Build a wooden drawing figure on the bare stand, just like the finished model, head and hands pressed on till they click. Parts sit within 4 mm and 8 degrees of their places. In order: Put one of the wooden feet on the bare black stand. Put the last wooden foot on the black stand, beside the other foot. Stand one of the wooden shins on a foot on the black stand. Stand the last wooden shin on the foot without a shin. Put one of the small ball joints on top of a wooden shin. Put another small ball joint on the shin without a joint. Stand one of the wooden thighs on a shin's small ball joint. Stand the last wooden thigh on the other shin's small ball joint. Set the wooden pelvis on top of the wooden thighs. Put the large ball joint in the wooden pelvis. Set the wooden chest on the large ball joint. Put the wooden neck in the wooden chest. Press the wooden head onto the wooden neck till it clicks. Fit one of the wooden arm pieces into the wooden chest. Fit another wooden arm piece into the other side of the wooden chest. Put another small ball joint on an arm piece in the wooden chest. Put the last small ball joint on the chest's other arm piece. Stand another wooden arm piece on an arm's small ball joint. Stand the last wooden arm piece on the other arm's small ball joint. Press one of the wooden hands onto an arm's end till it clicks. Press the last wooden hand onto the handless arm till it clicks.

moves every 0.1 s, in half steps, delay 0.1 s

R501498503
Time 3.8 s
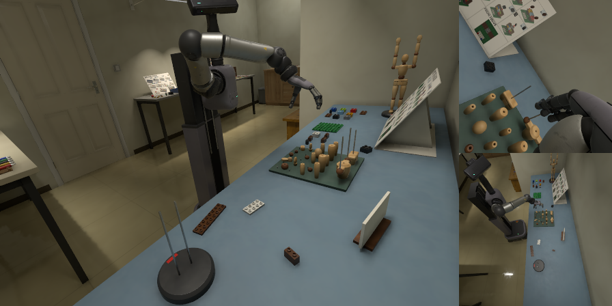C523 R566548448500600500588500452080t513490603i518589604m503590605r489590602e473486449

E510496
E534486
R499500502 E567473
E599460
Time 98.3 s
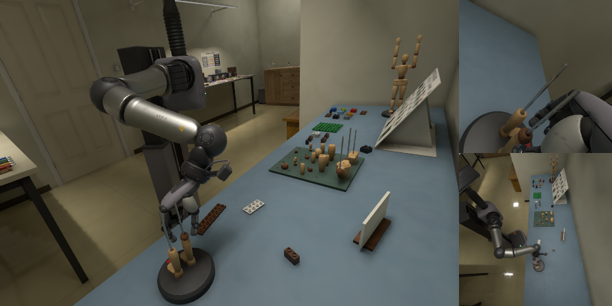C523 R468579334507597475406498467016t513520605i512560605m505537559r491534555e426512387

R500492504m500500502
R502484512498498499500
R505478519498496499500
R515476532500492500500m500500501
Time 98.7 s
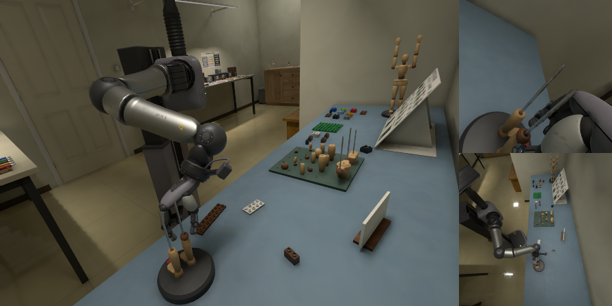C523 R469578335507597475406498467016t513520605i513559605m505537561r491534555e424512387

R528478547500486500500
R547484559500478500500
R566494571499470502500m500499501
R581502582501464503500
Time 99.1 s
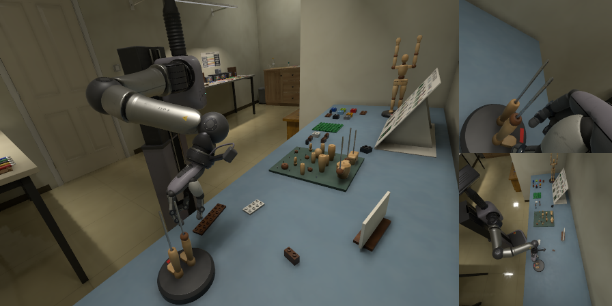C523 R476574345510596476411498455015t513520605i513559605m505537562r491534555e424512388

R589510587504462502500
R593512589504462502500
R595512590504460502500
R595512590505460504500
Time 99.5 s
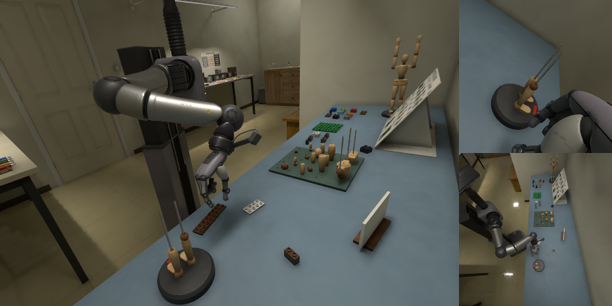C523 R490576359514597480422498437015t513520605i513559605m505536562r491534555e433512385

R595512590505460504500
R595512590507462505500
R595512590507462505500
R594510592507464505500e594508503
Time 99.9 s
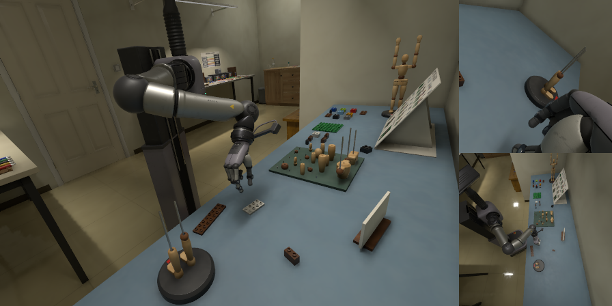C523 R507578375515598486440498420015t513520605i513559605m505536562r491534555e448512383

R591510593507468505500e598512509
R590512595506474507500e604512516
R590512596504480506500e609510524
R586510599504486506500e614516537
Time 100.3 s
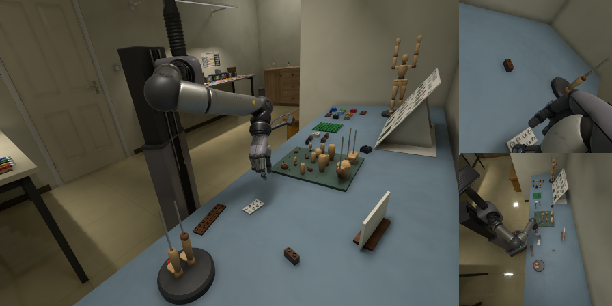C523 R526581394513599493458499409015t513520605i513559605m505536562r491534555e468514386

R584510600504490506500
R584510600504494506500
R584510600504496506500
R583512602504496506500
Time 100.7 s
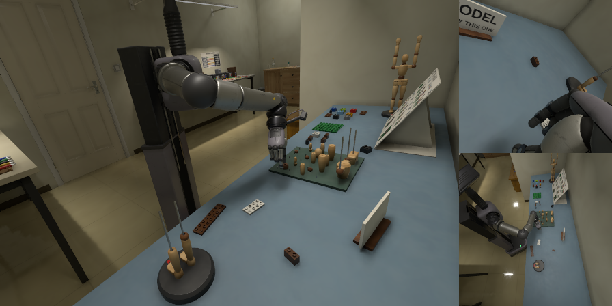C523 R539583410509599495462499407015t513520605i513559605m505536562r491534555e488517395

R581514601505496504500e593524583
R581518601503498503500
R579520601503498503500e583514602
R574524596
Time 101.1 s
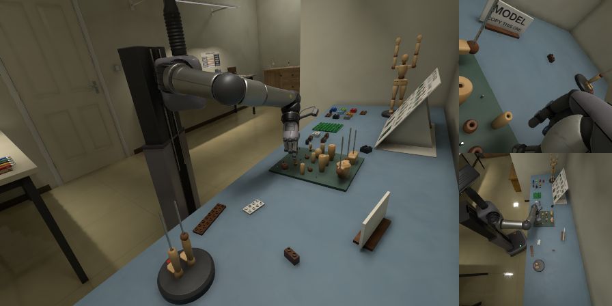C523 R555586428506600497464499407015t513520605i513559605m505536562r491534555e505520412

R567528587
R554530573
R541530556
R526524535
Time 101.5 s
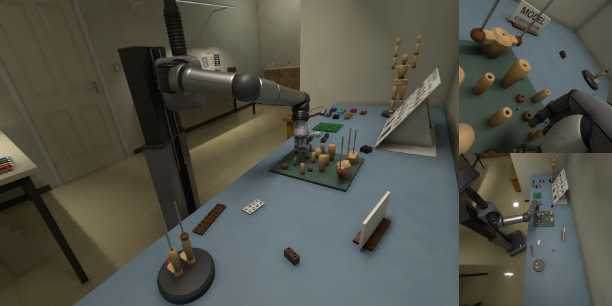C523 R567592444505600498464500407015t513520605i513559605m505536562r491534555e514523430

R514518519
R505512509500498500500
hold
hold
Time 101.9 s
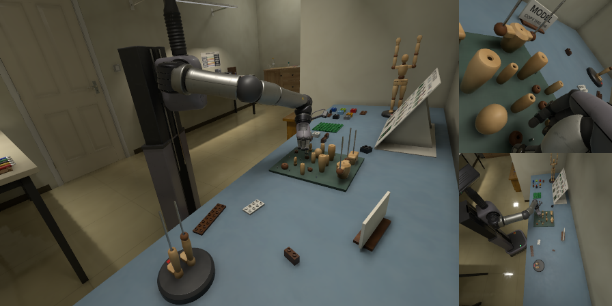C523 R569595447505600498465500406015t513520605i513559605m505536562r491534555e515525434

hold
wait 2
R498496499
hold
hold
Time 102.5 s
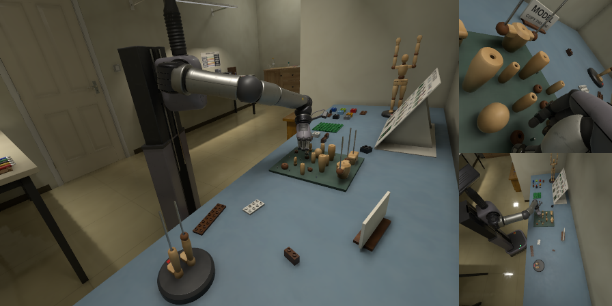C523 R569595447505600498465500406015t513520605i513559605m505536562r491534555e515525434

R497498501
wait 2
R499502502
R499508502
R501516503
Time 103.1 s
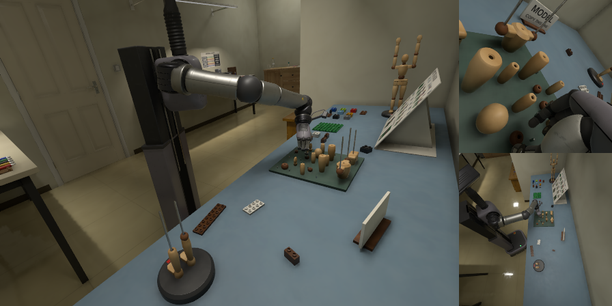C523 R569595447505600498465500406015t513520605i513559605m505536562r491534555e515525434

R502520501
R501518503
R499514502
hold
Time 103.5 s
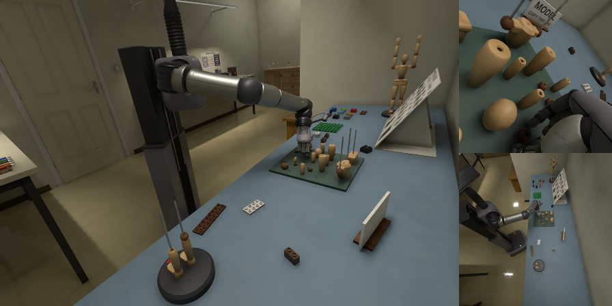C523 R569599447505600498465500406015t513520605i513559605m505536562r491534555e515527436

hold
hold
Rt500506500i500495500
hold
Rt500506500i500495500
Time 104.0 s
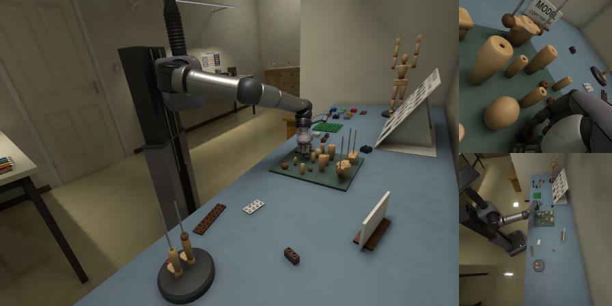C523 R569599447505600498465500406009t513524605i513555605m505536562r491534555e515527436

Rt500506500i501495500
Rt500506500i501495500
Rt500504500i500498500
Rt500505498i500496498m500500499
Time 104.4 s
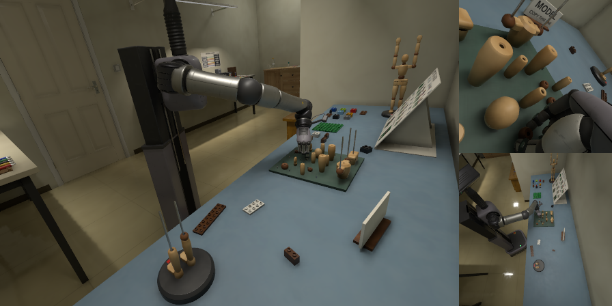C523 R569599447505600498465500406005t513526606i513553606m505536562r491534555e515527436

Rt500507497i500494498m500500498r500500498
Rt500508497i501492498m500500497
Rr500500497
R499494502m500500497
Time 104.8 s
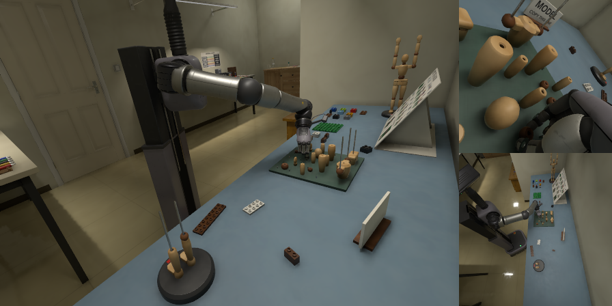C523 R569599447505600498465500406004t512528604i513553606m506536560r491534553e515527436

R499488502r500500498
R500480500
R497476501t501507498m500500498r500501498
R497476501e498494488
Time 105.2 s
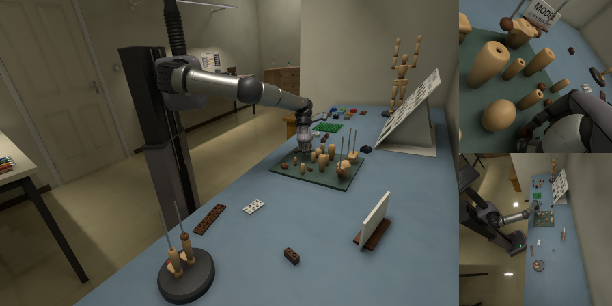C523 R569596447505600498465500406004t512528604i513552606m506536558r491534551e515526435

R499478502
R499484502
hold
hold
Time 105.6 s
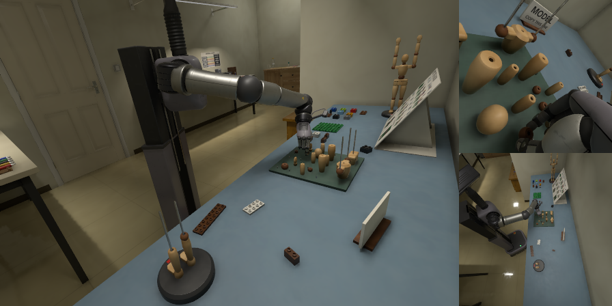C523 R569594447505600498465500406004t512527604i513552606m506537556r491535550e515525434

hold
R496494498
R493490495500498500500
R484482482500494500500
R472474469500490500500
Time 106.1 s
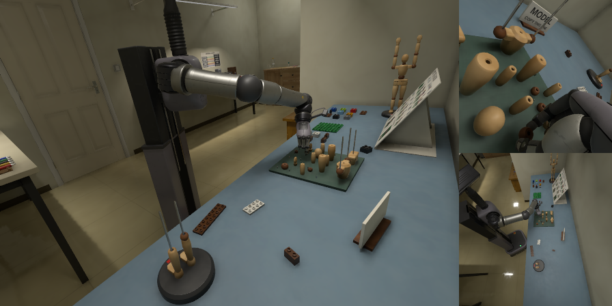C523 R568592446505600498466500406004t512527604i513552606m506537556r491535550e514524431

R457466452500482500500
R444462437500476500500e452466397
R432462424500470500500t502507499m500501499e436468388
R423462415500468500500
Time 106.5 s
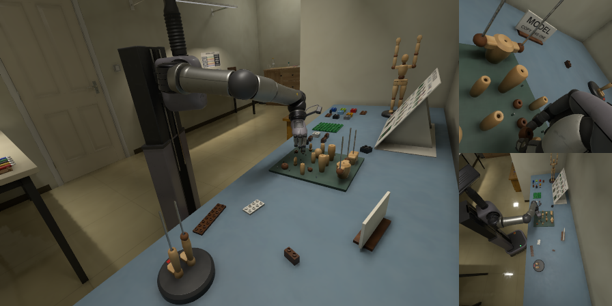C523 R559586435505600499480500402004t512527605i513552606m506537556r491535550e506518414

R420462412500468500500
R417464413499470502500
R417466413499472502500
R417466413499474502500e380480423
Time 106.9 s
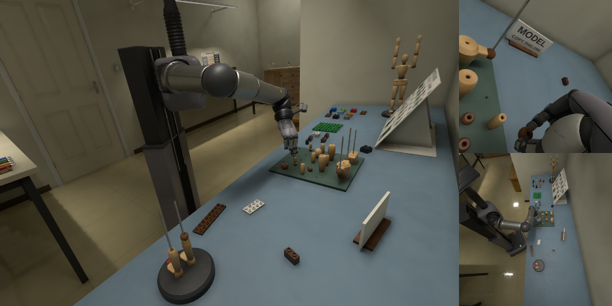C523 R545580418505600500499500400005t513527605i513552606m506538556r491535550e489511395

R417466413497478501500
R417466413497480501500
R417466413498480499500
R417466413500478500500
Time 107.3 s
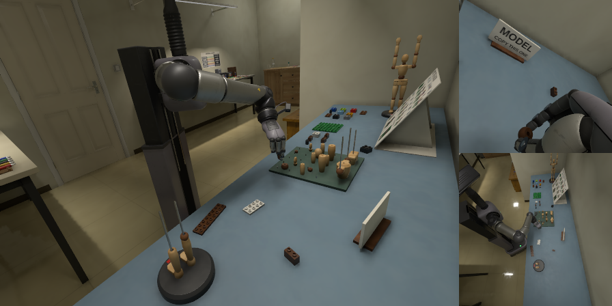C523 R530574402506600500513499401005t513527605i513552606m506538556r491535550e464509384

R415468412499478502500
R415468412497476501500
R416468410497474501500
R418468411498470499500e345530543
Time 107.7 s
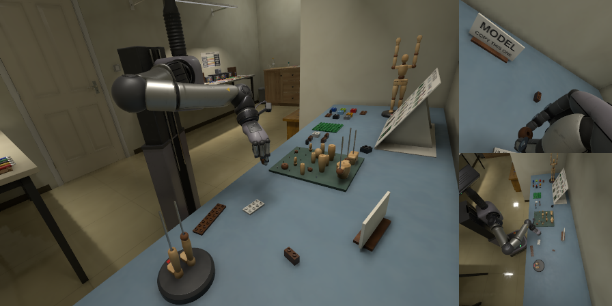C523 R515568385505600501528499404005t513527605i513552606m506538556r491535550e433513385

R419468409498468499500e357522555
R417470409497464501500
R417470409497462501500
R417470409497460501500
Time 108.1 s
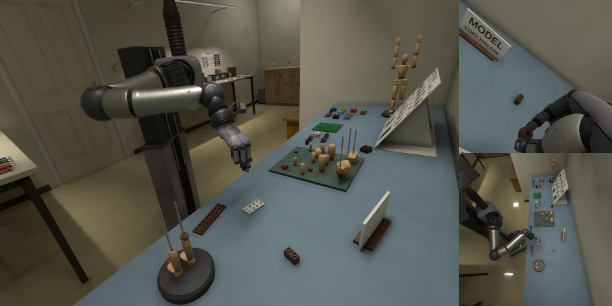C523 R500563369506600502549499413005t513527605i513552606m506538556r491535550e410517395

R419468409497462501500
R419468409497464501500
R419468409498466499500
R419470409500466500500
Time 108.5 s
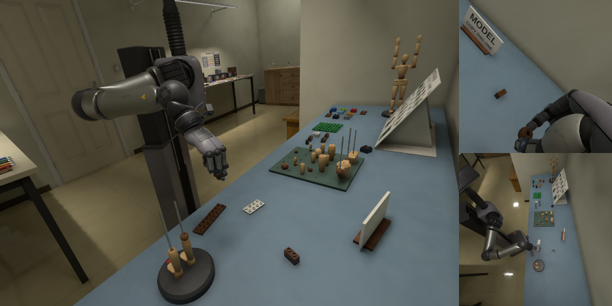C523 R483556350506600503569498428005t513527605i513552606m506538556r491535550e400517403

R418470411500468500500e499508502
R421470415499470502500e510510491
R429476422497474501500e517512485
R438482431497476501500
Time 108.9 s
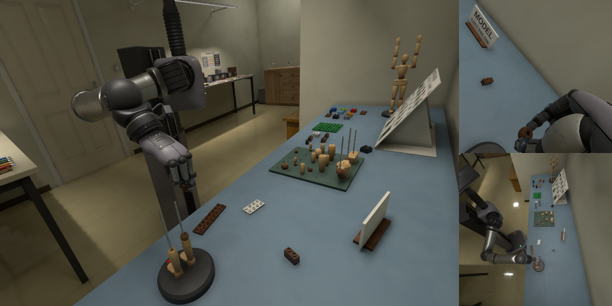C523 R471552335505600503580498440005t513527605i513552606m506538556r491535550e401519403

R451490447500480500500
R464496461500486500500
R481502479499492502500
R491504490
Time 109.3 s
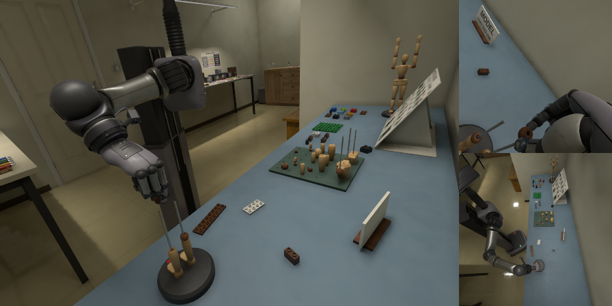C523 R463551327505600504585497448005t513527605i513552606m506538556r491535550e404519400

hold
hold
R502500501
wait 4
R503498503
hold
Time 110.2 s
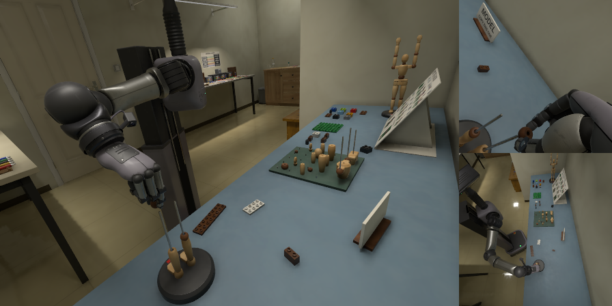C523 R463552326505600503586498448005t513527605i513552606m506538556r491535550e404519400

R503500503
hold
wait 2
R504502502
R504506502501498503500
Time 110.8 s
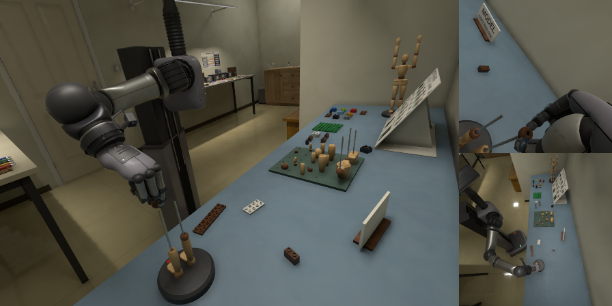C523 R463552327505600503586498448005t513527605i513552606m506538556r491535550e404519400

R504510500500498504500t500508498
R502512501
R502512501
R502512501
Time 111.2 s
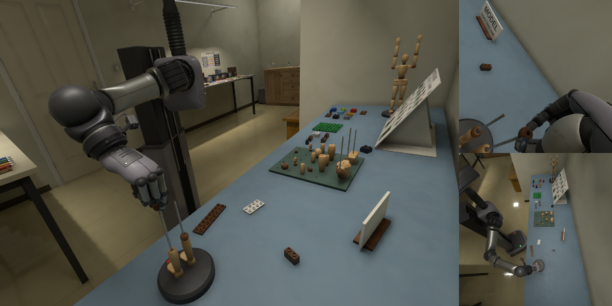C523 R463554326503600504586500449005t513527605i513552606m506538556r491535550e405519399

R502508501
R502506501
R501502503
hold
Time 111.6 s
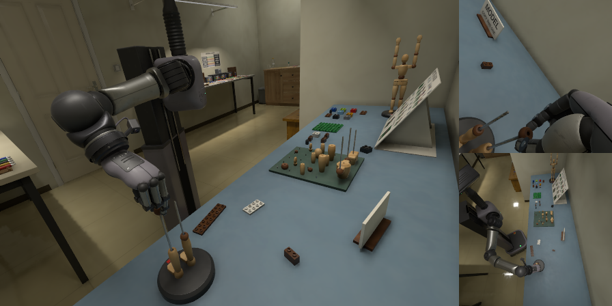C523 R463556326503600504586500449005t513527605i513552606m506538556r491535550e405519399

hold
hold
R502502501
R502508501502500501500
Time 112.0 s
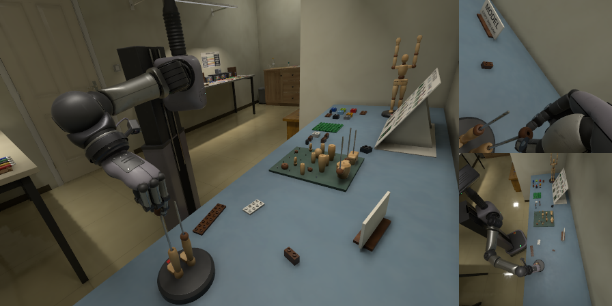C523 R463556326503600504586500449005t513528605i513552606m506538556r491535550e405519400

R502520501506500496500
R500534500512500492500
R500548500521500487500
R501558498526500485500
